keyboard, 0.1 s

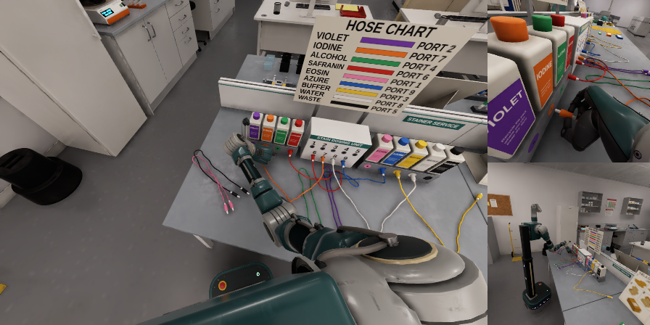R 95 667 495, 12 88 46, 97 -1 -25, 1, tips 18 35 106, 18 59 107, 7 45 63, -10 43 55, -22 42 50. Base. Head -15 56. Camera 1514, 0 83 56, 100 0 0

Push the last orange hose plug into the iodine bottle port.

> d1 w3 x1
